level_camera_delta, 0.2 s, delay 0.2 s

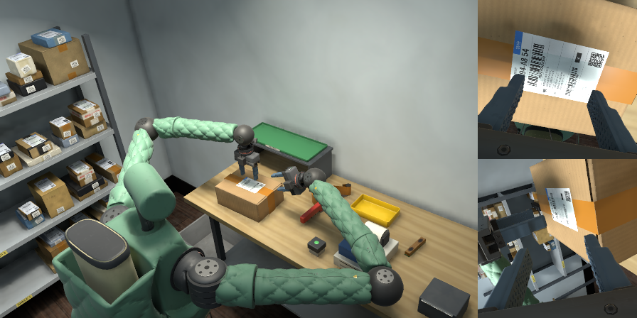R 28 1119 1517, -69 42 60, 31 91 -28, 55. L -93 1140 1621, 0 100 0, 75 0 -66, 66. Base. Camera 1305, -7 54 84, 99 12 0

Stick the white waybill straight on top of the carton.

R521471483500500500555 L449444545500500500544 B500500500
